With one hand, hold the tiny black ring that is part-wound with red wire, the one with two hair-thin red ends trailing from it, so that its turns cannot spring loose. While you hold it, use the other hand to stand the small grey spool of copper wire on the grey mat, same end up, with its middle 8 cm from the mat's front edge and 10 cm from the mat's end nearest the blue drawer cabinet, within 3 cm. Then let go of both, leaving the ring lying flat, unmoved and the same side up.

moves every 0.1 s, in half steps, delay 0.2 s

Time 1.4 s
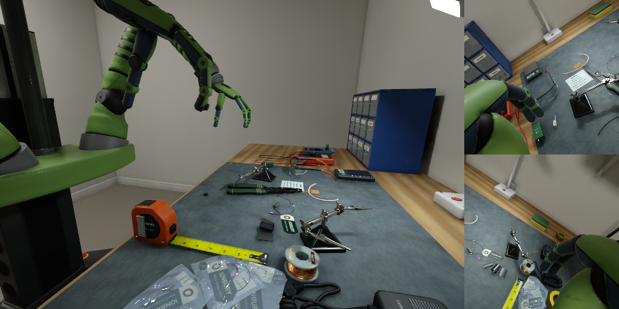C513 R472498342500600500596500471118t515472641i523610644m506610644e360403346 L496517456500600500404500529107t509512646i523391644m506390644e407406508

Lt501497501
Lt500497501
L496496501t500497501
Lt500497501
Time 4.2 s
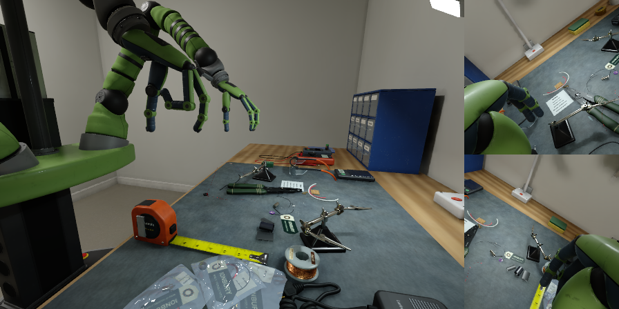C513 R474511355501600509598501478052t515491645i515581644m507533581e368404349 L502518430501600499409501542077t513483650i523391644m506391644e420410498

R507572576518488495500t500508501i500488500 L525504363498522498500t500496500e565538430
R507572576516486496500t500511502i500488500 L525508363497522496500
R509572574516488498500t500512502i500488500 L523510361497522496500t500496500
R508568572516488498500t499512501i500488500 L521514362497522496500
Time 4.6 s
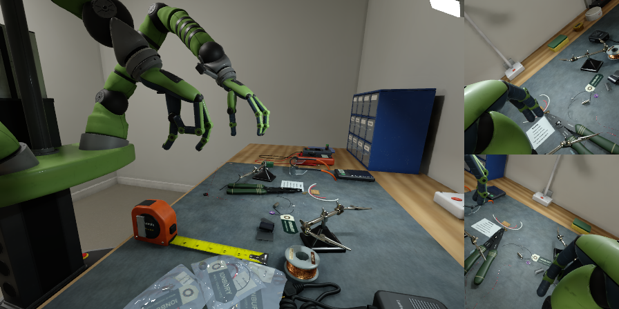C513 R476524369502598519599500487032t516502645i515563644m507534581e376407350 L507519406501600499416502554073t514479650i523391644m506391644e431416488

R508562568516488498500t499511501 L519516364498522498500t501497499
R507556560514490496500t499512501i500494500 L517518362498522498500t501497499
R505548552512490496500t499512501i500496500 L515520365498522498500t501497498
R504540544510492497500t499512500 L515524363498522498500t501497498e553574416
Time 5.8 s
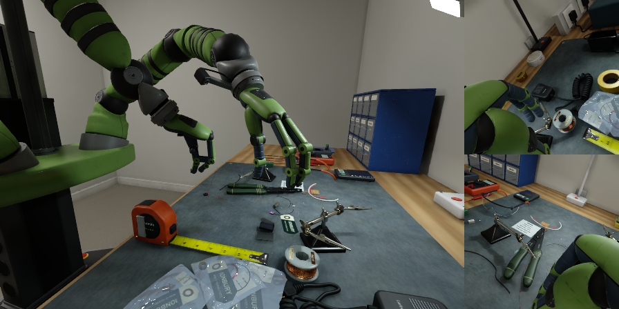C513 R479540386502595531600499496000t517527647i516550643m506535580e392415352 L515531343502600497440504580067t515472646i523391644m506391644e455454448

Rt499501500i500499500 L503516435498510498500
Rt499509500i501491497m500499498 L501510462
Rt499503500i500501500m500499501 L499504482500504498500
Rt499505500i500497499m500499500 L499500496500502498500
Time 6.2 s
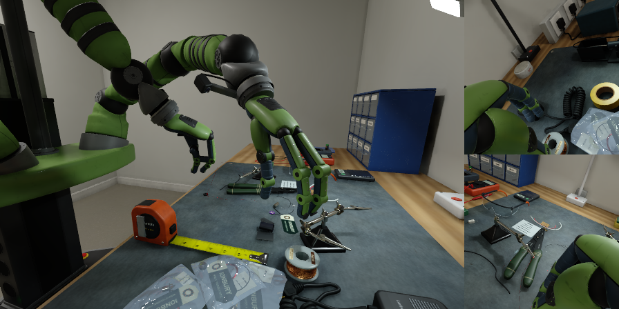C513 R479540386502595531600499496000t516529647i516548643m506535580e392415352 L516534331502600496445505583067t515472646i523391644m506391644e454465438

Rt499500499i499504501m500499501
hold
hold
Rm500498500
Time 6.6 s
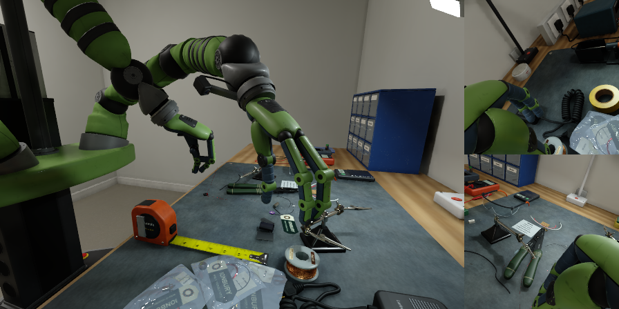C513 R478540386502595531600499496000t516530646i515549643m506535581e392415352 L516534331503600496446505584067t515472646i523391644m506391644e454466437

Rt499501500
R496498503
R496496503
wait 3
R499520508 L506516501
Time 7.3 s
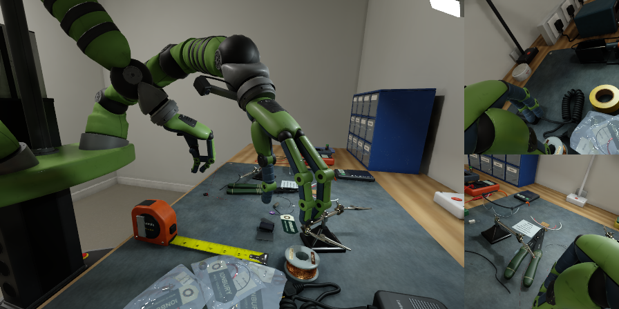C513 R478539386502595531600499496000t516530646i515550643m506535581e392415352 L516534331503600496446505584067t515472646i523391644m506391644e454466437

R502542516 L514538502
R503564522 L522560501
R505570521 L524570501e512568488
R503562520 L522566501e513572492
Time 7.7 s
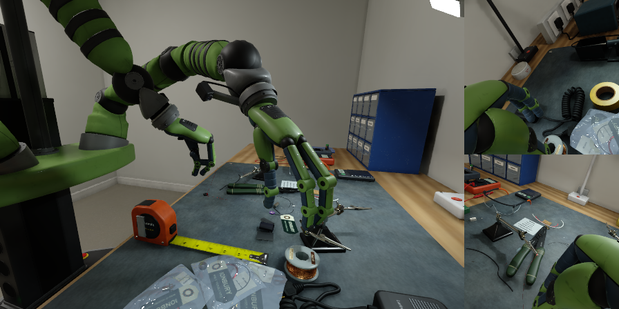C513 R479546388501595531600500497000t516530646i515550643m506535581e396417355 L519541331503600496446505584067t515472646i523391644m506391644e455470436

R502552514 L518558501e513570492
R501542510 L512548500e507556495
R501534506 L506540501e506544497
R499522504 L502534500
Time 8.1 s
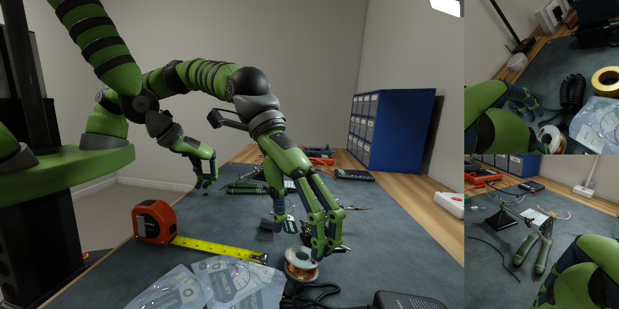C513 R479555390502595531600500496000t516530646i515550643m506535581e403422361 L522550330503600496446505584067t515472646i523391644m506391644e457480435

L500528500
Ri500502501 L498520500
hold
hold
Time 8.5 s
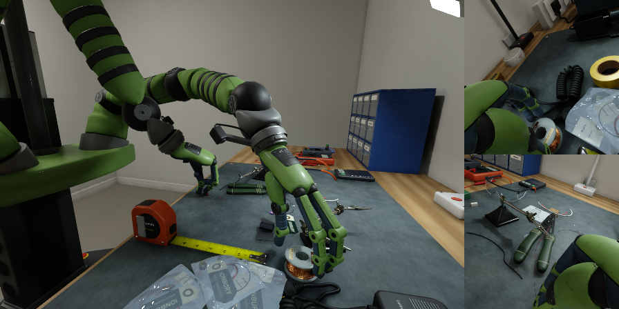C513 R480556390502595531600499496000t516530646i515549643m506534581e404423362 L522555330503600496446505584067t515472646i523391644m506391644e458484434

Ri500503502
Ri499504502 L498498502
hold
Rt500513500
Ri500503501
Rt500511499
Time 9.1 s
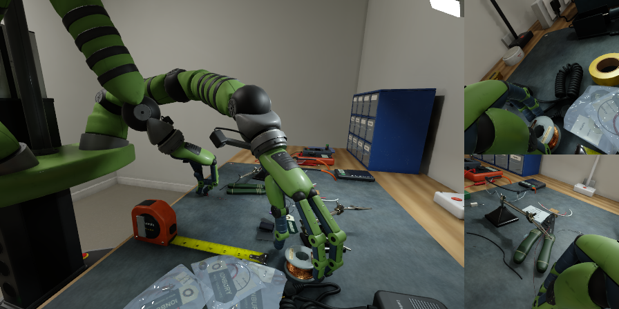C513 R480556390502595531600499496000t516533647i515549643m506534581e404423362 L522555330503600496446505584067t515472646i523391644m506391644e458484435

hold
hold
hold
Ri500501501
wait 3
Lt501486500i500505501m500508501
hold
Lt502486499i500504500m500508500
Lt502486498i500503500m500506500
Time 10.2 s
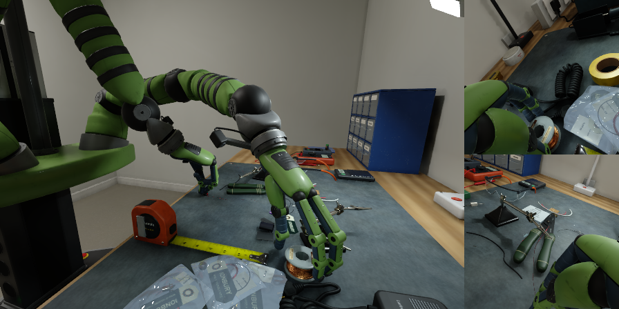C513 R480556390502595531600499496000t517538646i516550643m506534581e404423362 L522555330503600496446505584055t515465647i523394644m506395644e458484434

Lt502486498i500503500m500507500
Lt502486498i500504500m500508500
Lt502486497i501505500
Lt502486497m501507500
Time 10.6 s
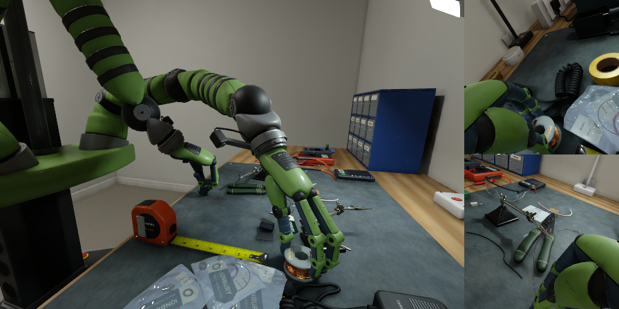C513 R480556390502595531600499496000t517538646i516550643m506534581e404423362 L522555330503600496446505584041t517453646i523395644m506399644e458484434

Li500506501
Lt501487497m502507500
Lt500487497
Ri500501500
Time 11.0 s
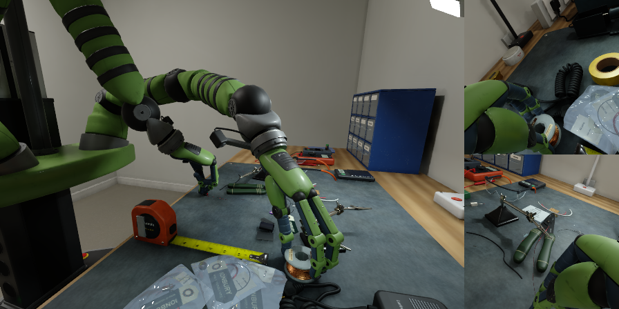C513 R480556390502595531600499496000t517538646i516550643m506534581e404423362 L522555330503600496446505584040t518452646i524395644m506399644e458484434

Ri500501500
Ri500500501
L498496502
L498488502
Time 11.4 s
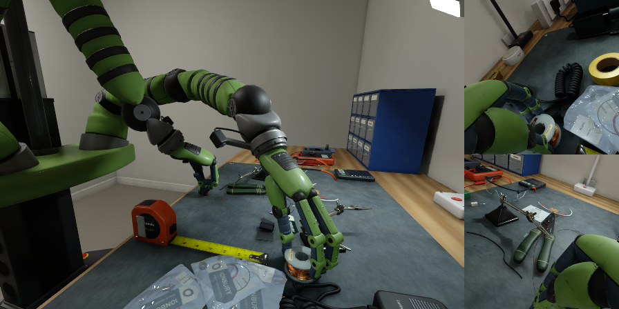C513 R480556390502595531600499496000t517538646i516550643m506534581e404423362 L522555330503600496446505584040t517452646i525395644m507399645e458484434

Ri499500500 L496478503
Ri500500499 L488470500
Ri500500499 L478466499498498500500
Ri500500501 L467466497
Ri500500501 L459466496
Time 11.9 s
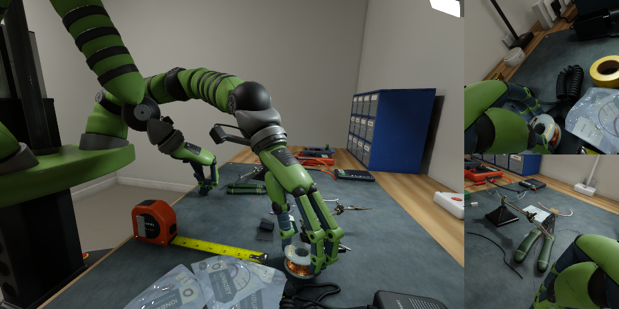C513 R480556390502595531600499496000t517538646i516550643m506534581e404423362 L521552330503600496446505584040t517452646i525395644m507399645e458481435

L451458497
L445452498
L451438499
L462430501
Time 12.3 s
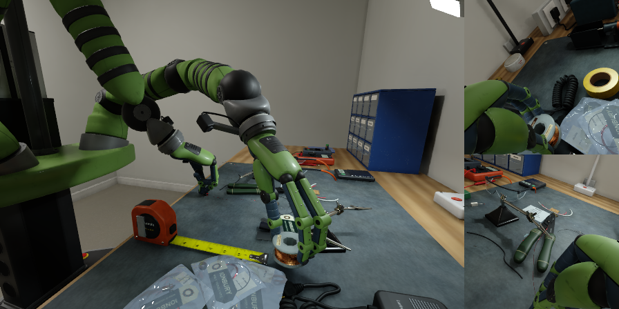C513 R480556390502595531600499496000t517538646i516550643m506534581e404423362 L515547329503600495445506583040t517452646i525395644m507399645e457473438

L474432504
L481442507
L487462506
L492478503
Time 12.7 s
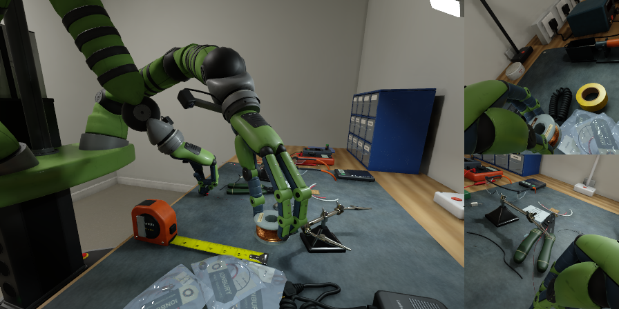C513 R480556390502595531600499496000t517538646i516550643m506534581e404423362 L509536330503600495445506583040t517451646i525395644m507399645e456465441

hold
hold
hold
hold
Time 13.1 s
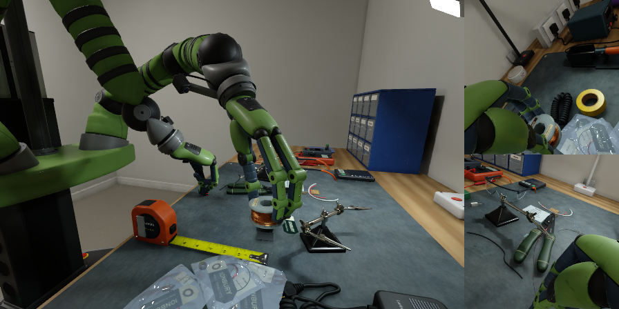C513 R480556390502595531600499496000t517538646i516550643m506534581e404423362 L508533330503600495445505583040t517451646i525395644m507399645e456464441

hold
hold
hold
hold
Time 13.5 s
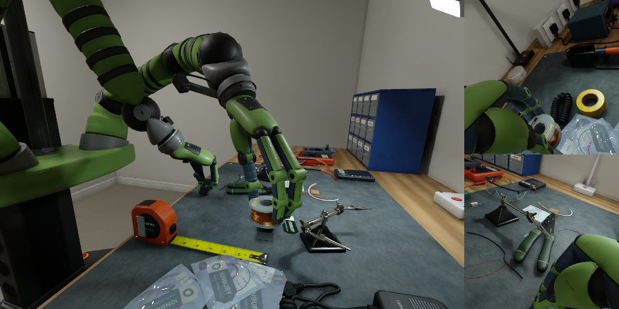C513 R480556390502595531600499496000t517538646i516550643m506534581e404423362 L508533330503600495445505583040t517451646i525395644m507399645e456464441

hold
hold
hold
hold
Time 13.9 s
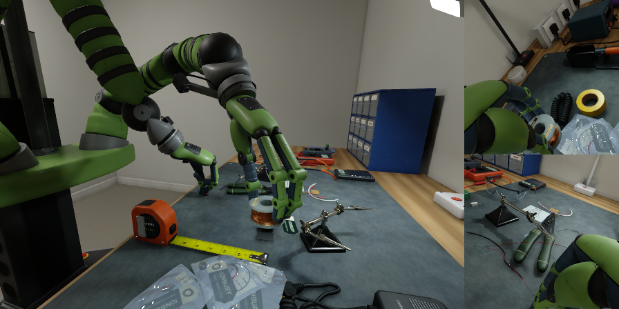C513 R480556390502595531600499496000t517538646i516550643m506534581e404423362 L508533330503600495445505583040t517451646i525395644m507399645e456464441

hold
L495496523
L491496548e506462542
L485494581500498498500e506438572
L479494604500496500500e503426591
L477496624500494500500e499420603
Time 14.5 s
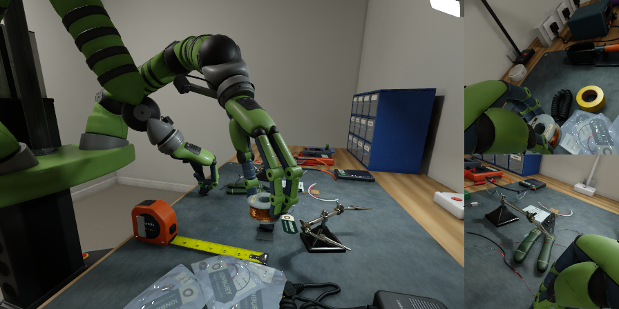C513 R480556390502595531600499496000t517538646i516550643m506534581e405423362 L507533335503600495445506583040t517451646i525395644m507399645e456459447

L477496637500494500500e491420608
L480496642500494502500e485424609
L482498644500494502500
L486498645500494502500
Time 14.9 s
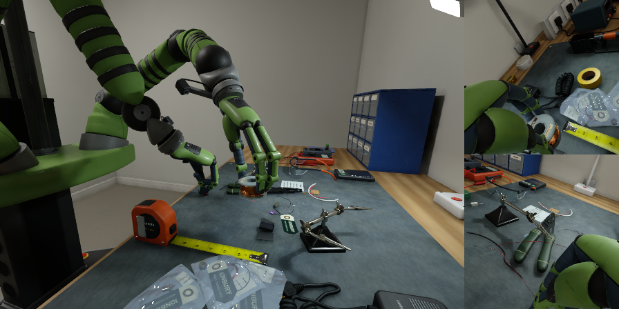C513 R480556390502595531600499496000t517538646i516550643m506534581e404423362 L504533356504600495442506581040t517451646i525395644m507399645e455445464

L488498645
L490498645500494500500
L492498645
L492498645502494500500
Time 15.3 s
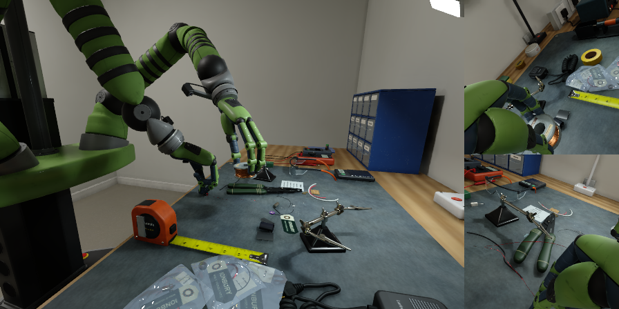C513 R480556390502595531600499496000t517538646i516550643m506534581e404423362 L502533379504600495440506580040t517451646i525395644m507399645e450435480

L494498644
L494498644502494502500
L496500644e459474593
L496500644500494502500
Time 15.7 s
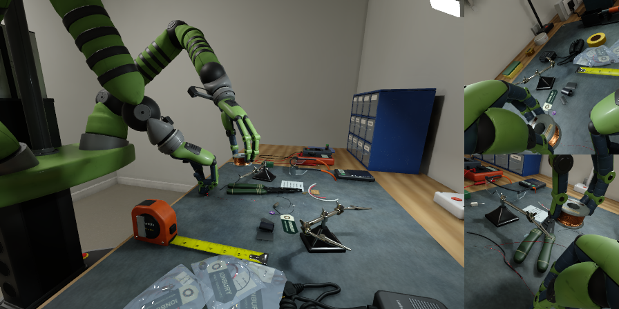C513 R480556390502595531600499496000t517538646i516550643m506534581e404423362 L502533402504600496438506578040t517451646i525395644m507399645e444428496

L496500644
L496500644500494500500
L496504642
L496510642500494500500
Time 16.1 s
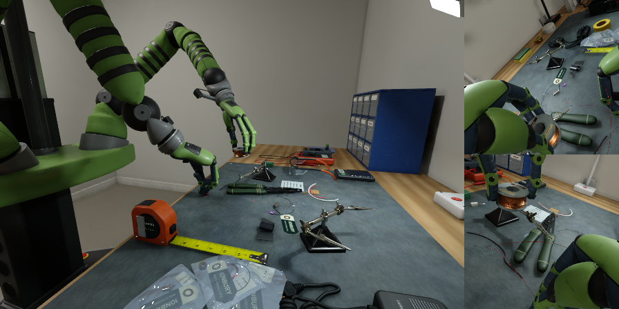C513 R480556390502595531600499496000t517538646i516550643m506534581e405423362 L501533428504600495435506576040t517451646i525395644m507399645e436425511

L496522638
L496540626500496500500
L497560606500496500500e492540574
L498574571e512542545
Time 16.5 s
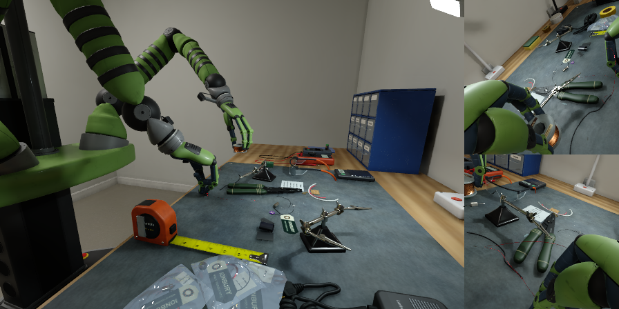C513 R480556390502595531600499496000t517538646i516550643m506534581e405423362 L501536447504600495433506574040t517451646i525395644m507399645e430427527

L497580537e529530506
L496570515e534522485
L496558503e534528495
L496544501e526538514
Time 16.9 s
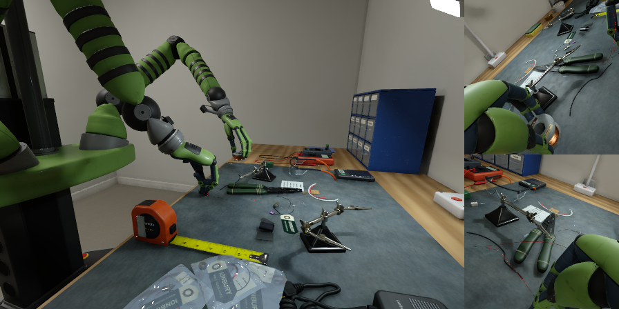C513 R480556390502595531600499496000t517538646i516550643m506534581e405423362 L501550457504600496432506573040t517451646i525395644m507399645e433432531

L498534498502500500500e522544525
L498520498e515534522
hold
hold
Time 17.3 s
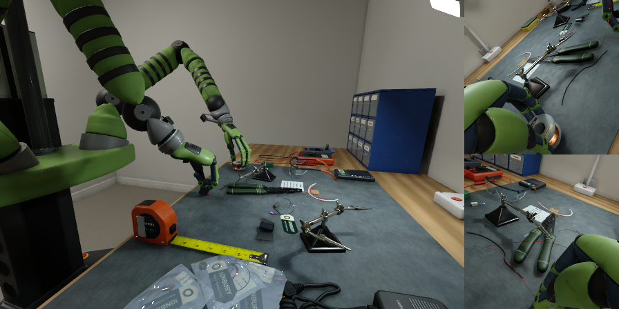C513 R480556390502595531600499496000t517538646i516550643m506534581e405423362 L501555457504600496432505573040t517451646i525395644m507399645e436438534

hold
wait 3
L498498498
L497498496
hold
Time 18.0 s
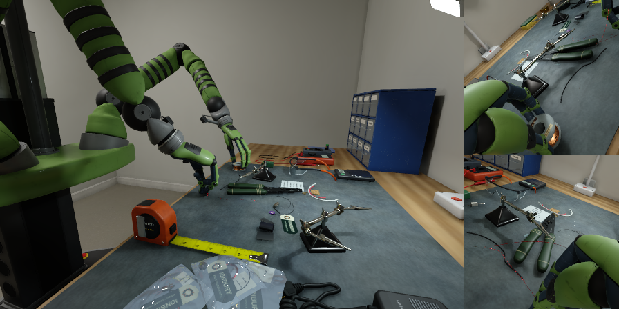C513 R480556390502595531600499496000t517538646i516550643m506534581e405423362 L501555457504600496432505573040t517451646i525395644m507399645e437439534

hold
hold
Lt499514502i500497500m500493500
Lt501514502
Lt503515502i499496500m500492500
